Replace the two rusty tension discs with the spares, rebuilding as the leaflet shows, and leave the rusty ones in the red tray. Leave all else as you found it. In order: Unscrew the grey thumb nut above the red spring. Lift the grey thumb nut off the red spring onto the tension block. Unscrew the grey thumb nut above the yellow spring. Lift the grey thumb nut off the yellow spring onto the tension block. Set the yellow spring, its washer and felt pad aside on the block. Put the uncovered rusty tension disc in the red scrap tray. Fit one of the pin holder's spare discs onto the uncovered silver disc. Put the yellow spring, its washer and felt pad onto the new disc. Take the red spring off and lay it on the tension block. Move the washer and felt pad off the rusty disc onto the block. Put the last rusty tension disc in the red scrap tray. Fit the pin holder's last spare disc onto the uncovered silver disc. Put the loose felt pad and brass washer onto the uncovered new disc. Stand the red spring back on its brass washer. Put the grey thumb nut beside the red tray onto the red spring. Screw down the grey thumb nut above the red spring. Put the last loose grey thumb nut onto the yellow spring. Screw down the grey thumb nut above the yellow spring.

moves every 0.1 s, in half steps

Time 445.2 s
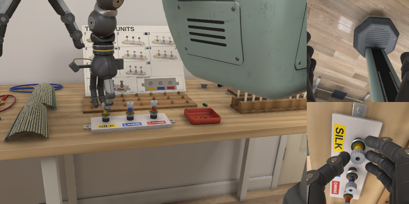C520 R465571444500600500451500587019t500480645i523518647m500518646r477517646e523446442 L447519378500600501581499559126t500576645i523426647m500426647r477426647e418431311

Rt500499500i500495500m500501500r500496500
Rt500504498i500499499m500498499r500498499
R503498499500504500500t500510496i500497498m500494498r500497498
R503498499500542500500t500516493i500495497m500491497r500494497e510526527
R502498501500588500500t500515494m500491497
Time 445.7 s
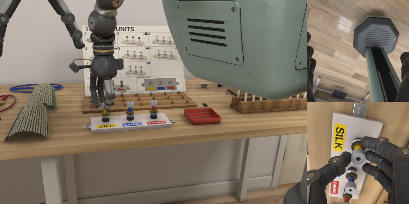C520 R465571443500600500460500591017t500483644i523513645m500518646r477512645e524448443 L447519378500600501581499559126t500576645i523426647m500426647r477426647e418431311

R501498503500612500500t500513495m500490497e520552547
R501496503500618500500i500498500m500489497
R500496504500620500500r500499500
R502498505500620500500m500488496
R503498504500618500500i500499500
